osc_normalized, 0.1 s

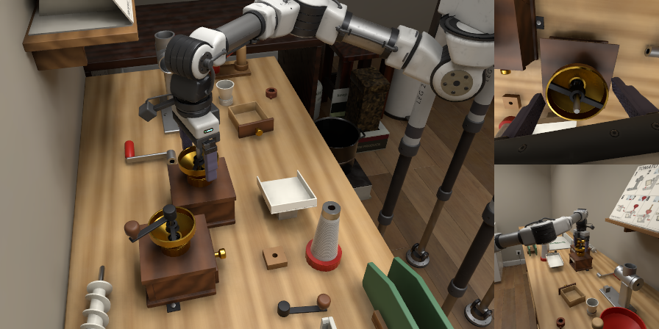R 817 -97 141, 0 0 -100, 6 -100 0, 98. Camera 1043 549 714, -35 -67 -66, -89 46 0

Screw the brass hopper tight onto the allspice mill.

[-0.002, 0.000, -0.004, -0.001, 0.001, 0.345, -0.78]
